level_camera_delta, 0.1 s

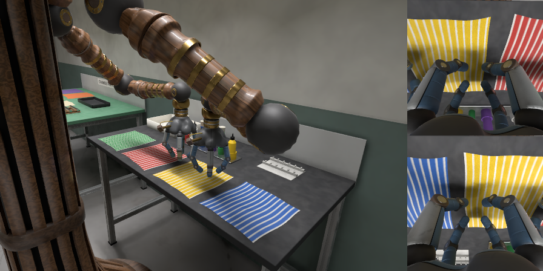R 35 456 898, 0 100 0, 2 0 100, 50, tips 0 -35 179, 35 0 179, 0 35 179, -35 0 179. L -92 452 1032, -1 100 0, -100 -1 1, 50, tips 0 35 179, 35 0 179, 0 -35 179, -35 0 179. Base. Camera 529, 1 33 94, 100 -2 0

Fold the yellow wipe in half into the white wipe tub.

R500515500500500500501t500500500i500500500m500500500r500500500 L503517498500500499501t500500500i500500500m500500500r500500500 B500500500
